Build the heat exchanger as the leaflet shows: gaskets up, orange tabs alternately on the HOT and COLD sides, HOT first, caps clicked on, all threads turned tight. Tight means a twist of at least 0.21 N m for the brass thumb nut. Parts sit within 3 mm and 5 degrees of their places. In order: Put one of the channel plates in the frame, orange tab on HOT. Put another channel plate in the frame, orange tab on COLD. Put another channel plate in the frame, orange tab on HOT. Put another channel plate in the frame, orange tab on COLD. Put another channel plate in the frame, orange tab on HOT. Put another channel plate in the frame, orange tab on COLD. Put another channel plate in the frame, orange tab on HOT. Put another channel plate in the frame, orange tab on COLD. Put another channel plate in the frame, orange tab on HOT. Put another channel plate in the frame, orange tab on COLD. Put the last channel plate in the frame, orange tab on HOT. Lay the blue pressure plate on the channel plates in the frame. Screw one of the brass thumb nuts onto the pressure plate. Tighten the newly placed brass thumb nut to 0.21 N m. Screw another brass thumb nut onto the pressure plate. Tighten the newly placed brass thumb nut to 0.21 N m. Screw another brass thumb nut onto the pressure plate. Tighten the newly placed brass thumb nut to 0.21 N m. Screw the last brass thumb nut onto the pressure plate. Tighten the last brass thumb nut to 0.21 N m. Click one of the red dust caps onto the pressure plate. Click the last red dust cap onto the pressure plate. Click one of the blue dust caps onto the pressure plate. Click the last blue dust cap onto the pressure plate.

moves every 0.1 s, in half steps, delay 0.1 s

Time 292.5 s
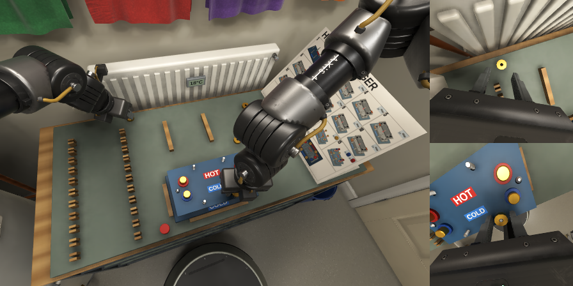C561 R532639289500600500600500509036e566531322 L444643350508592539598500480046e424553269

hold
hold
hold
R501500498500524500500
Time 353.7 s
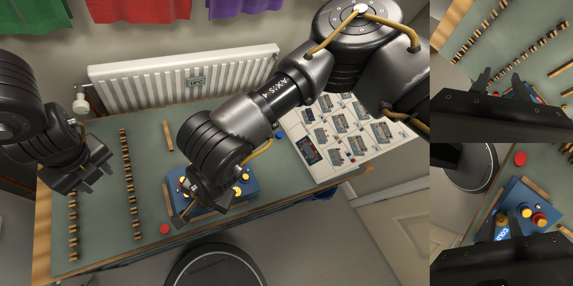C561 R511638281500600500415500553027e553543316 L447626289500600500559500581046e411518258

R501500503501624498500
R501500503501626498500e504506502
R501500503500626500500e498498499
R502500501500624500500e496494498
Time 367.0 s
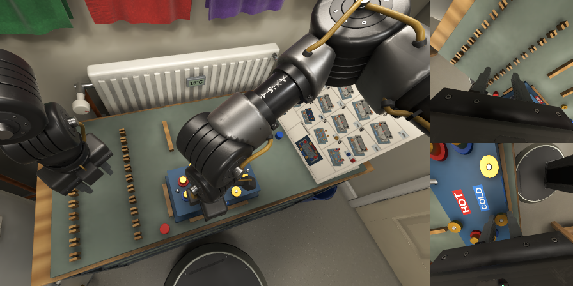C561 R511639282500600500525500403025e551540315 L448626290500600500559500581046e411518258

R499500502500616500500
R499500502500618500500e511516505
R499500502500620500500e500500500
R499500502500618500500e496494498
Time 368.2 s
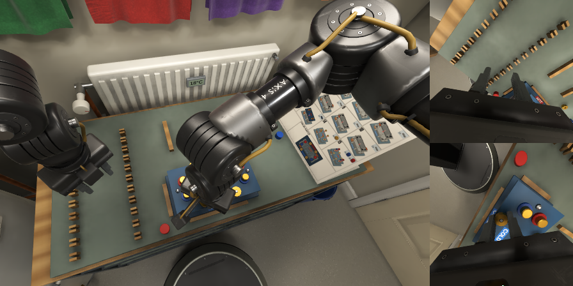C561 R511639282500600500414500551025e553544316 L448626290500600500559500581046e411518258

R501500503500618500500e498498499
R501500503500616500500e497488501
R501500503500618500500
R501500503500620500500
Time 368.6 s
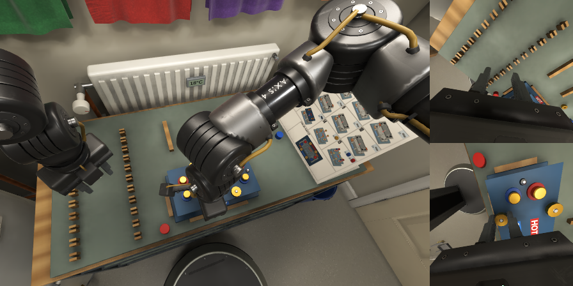C561 R511639282500600500475500597025e553543316 L448626289500600500559500581046e411518258

R502500501500618500500e500496500
R502500501500618500500
R502500501500594500500
R502500501500554500500
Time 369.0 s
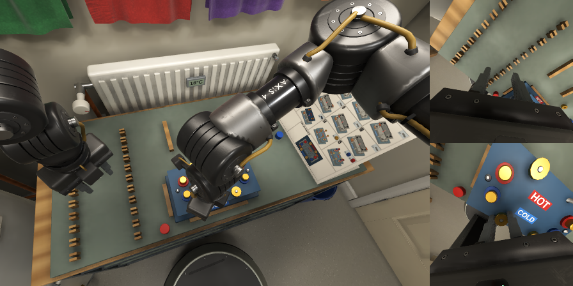C561 R511639282500600500551500586025e553544316 L448626290500600500559500581046e411518258

hold
hold
hold
R502500501500498500511
hold
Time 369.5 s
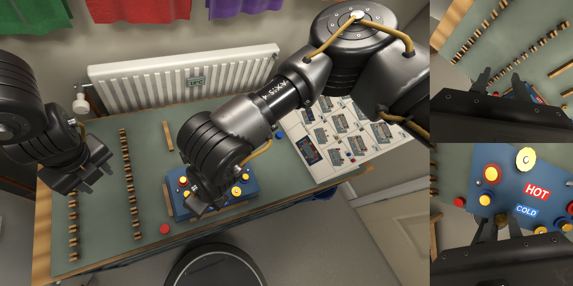C561 R511639282500600500563500578025e554545316 L447626290500600500559500581046e411518258

hold
hold
R498498499500476500500e493490496
R498498499500436500500
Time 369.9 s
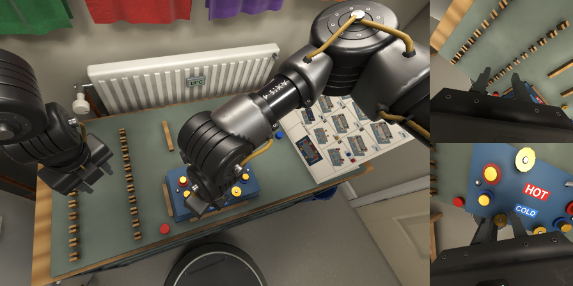C561 R511639282500600500562500578036e554545316 L448626290500600500559500581046e411518258

R498500499500400500500
R501502498500386500500e490476497
R500500500500382500500
R502498501500382500500
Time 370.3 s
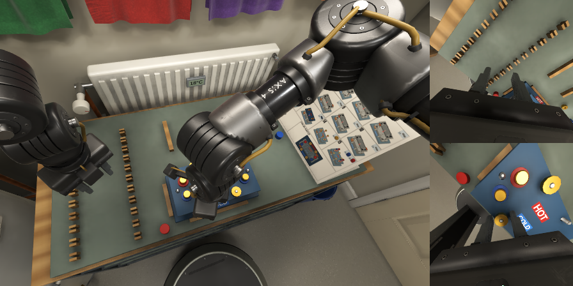C561 R511639282500600500503500600036e553542316 L448626290500600500559500581046e411518258

R500498500500382500500
R501500498500384500500e486476493
R501500498500384500500
R500500500500382500500
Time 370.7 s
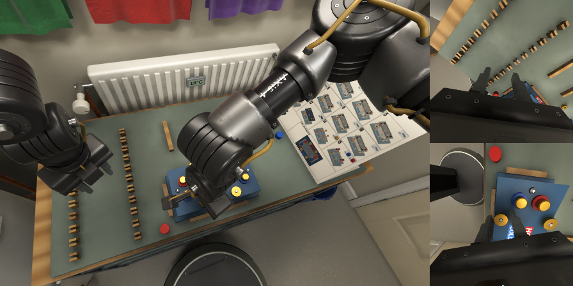C561 R511639282500600500431500572036e551538315 L448626290500600500559500581046e411518258

R500500500500384500500e487478491
R500500500500382500500
R500498500500384500500
R500498500499382502500e502498501
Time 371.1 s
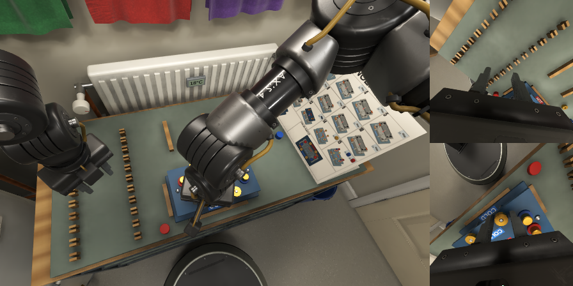C561 R511639282500600500400500502036e548533313 L448626290500600500559500581046e411518258

R502500501499382502500
R502502501500382500500e500504500
R501500503502384501500e500502500
R498498499500384500500
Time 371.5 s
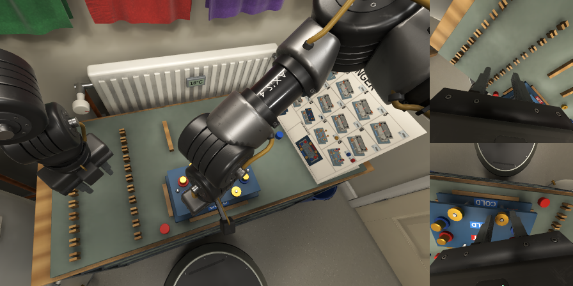C561 R511639282500600500428500431036e548532313 L448626290500600500559500581046e411518258

R500498500500384500500e500496500
R501500498500382500500e500504500
R501500498499382502500
R500500500500382500500e504504504
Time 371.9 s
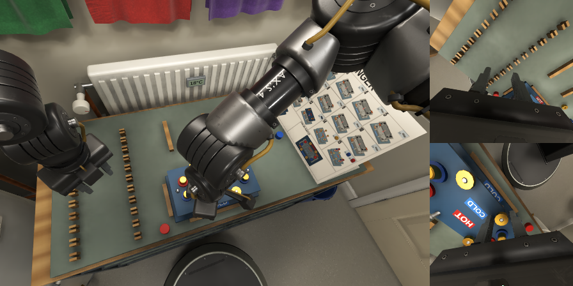C561 R511639282500600500498500400036e548532313 L447626290500600500559500581046e411518258

R501502503500382500500
R500500500500382500500
R500500500500384500500e500500500
R499498497500384500500
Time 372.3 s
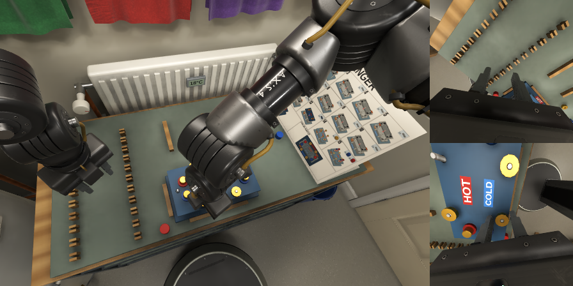C561 R511639282500600500569500428036e547531313 L448626290500600500559500581046e411518258

R501500498500384500500
R502498501500382500500e502502501
R500500500500406500500
R500500500500448500500
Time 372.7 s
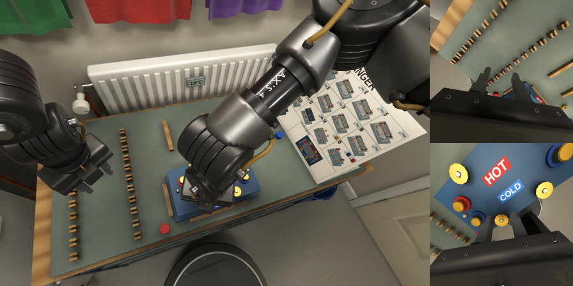C561 R511639282500600500600500497036e547531313 L448626290500600500559500581046e411518258

hold
hold
R501500498500500500464
hold
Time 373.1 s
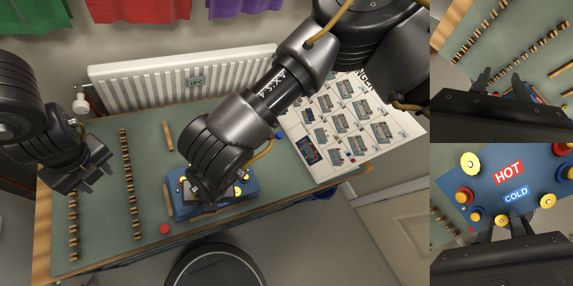C561 R511639282500600500599500511036e547532313 L448626290500600500559500581046e411518258

hold
hold
R500500500500524500500
R500500500500566500500
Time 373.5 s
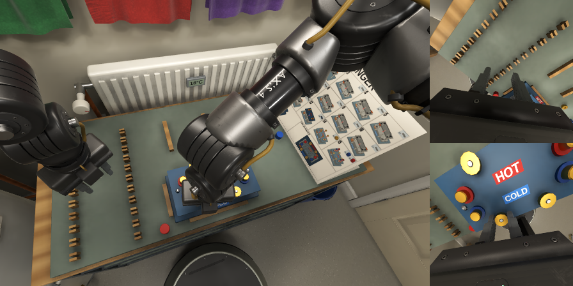C561 R511639282500600501599500510025e547532313 L448626290500600500559500581046e411518258

R500500500500600500500
R500500500500614500500
R500500500500616500500
R500500500500618500500
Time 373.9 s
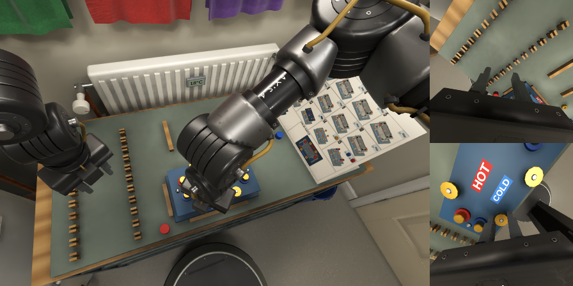C561 R511639282500600500586500449025e549535314 L448626290500600500559500581046e411518258

R500500500500618500500
R500500500500618500500
R499500502500618500500
R499500502500616500500
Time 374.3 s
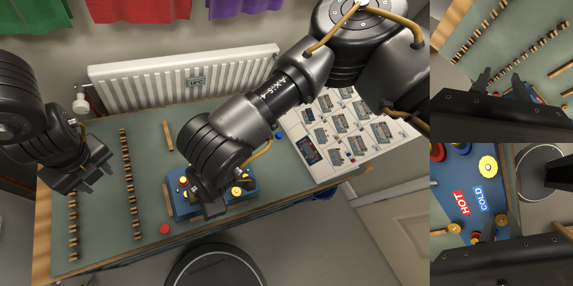C561 R511639282500600500525500403025e551540316 L448626290500600500559500581046e411518258

R499500502500618500500
R499500502500616500500e507506504
R499500502500618500500e498494499
R499500502500616500500
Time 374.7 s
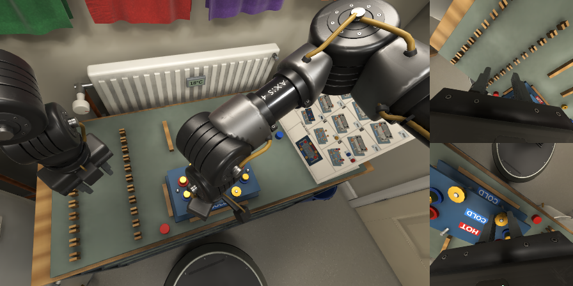C561 R511639282500600500449500414025e553544316 L448626289500600500559500581046e411518258

R499500502500616500500e505504503
R499500502500616500500e496496498
R499500502500618500500e496494498
R499500502500618500500
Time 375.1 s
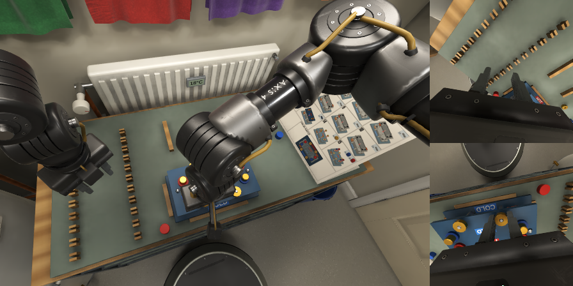C561 R511639281500600500403500474025e553544316 L448626290500600500559500581046e411518258

R499500502500618500500e498500499
R501500503500616500500e496494498
R501500503500618500500
R501500503500618500500e502500501
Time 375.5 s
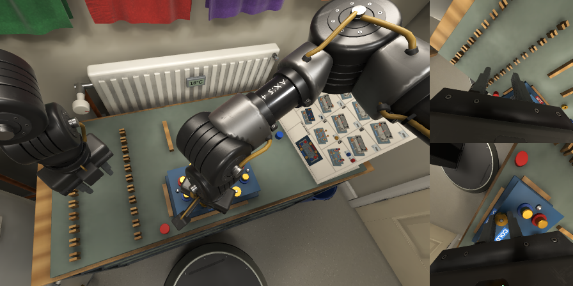C561 R511639282500600500414500551025e553544316 L448626289500600500559500581046e411518258

R501500503500616500500e496494498
R501500503500616500500
R501500503500618500500e504504502
R501500503500618500500e496496498
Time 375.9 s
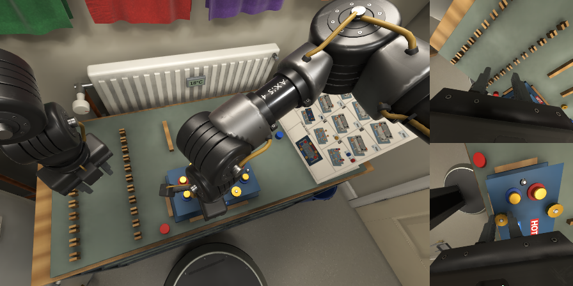C561 R511639282500600500474500597025e553544316 L447626289500600500559500581046e411518258

R502500501500616500500e497490501
R502500501500616500500
R502500501500594500500
R502500501500552500500
